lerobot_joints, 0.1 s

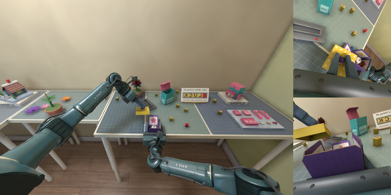R joints 53 2 -102 73 -42 -68 -68, 548 110 720, 96 27 -1, 27 -96 0, 66. L joints 53 34 -35 75 -97 84 -22, 584 187 812, 18 -62 -76, -74 -60 32, 17. Torso joints 257. Base. Camera 114 25 1203, 80 23 -56, 28 -96 0
{"right_j1.pos": 52.6, "right_j2.pos": 1.7, "right_j3.pos": -102.3, "right_j4.pos": 73.3, "right_j5.pos": -42.3, "right_j6.pos": -67.8, "right_j7.pos": -68.0, "right_grip.pos": 60, "left_j1.pos": 52.8, "left_j2.pos": 34.5, "left_j3.pos": -34.5, "left_j4.pos": 75.1, "left_j5.pos": -96.9, "left_j6.pos": 83.6, "left_j7.pos": -22.3, "left_grip.pos": 15, "t1.pos": 256.6, "forward.pos": 0.0, "left.pos": 0.0, "turn_left.pos": 0.0}

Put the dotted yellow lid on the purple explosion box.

{"right_j1.pos": 52.6, "right_j2.pos": 1.7, "right_j3.pos": -102.4, "right_j4.pos": 73.3, "right_j5.pos": -42.5, "right_j6.pos": -67.8, "right_j7.pos": -67.8, "right_grip.pos": 58, "left_j1.pos": 59.4, "left_j2.pos": 27.1, "left_j3.pos": -36.7, "left_j4.pos": 63.9, "left_j5.pos": -93.4, "left_j6.pos": 89.4, "left_j7.pos": -21.4, "left_grip.pos": 10, "t1.pos": 256.6, "forward.pos": 0.0, "left.pos": 0.1, "turn_left.pos": 0.0}
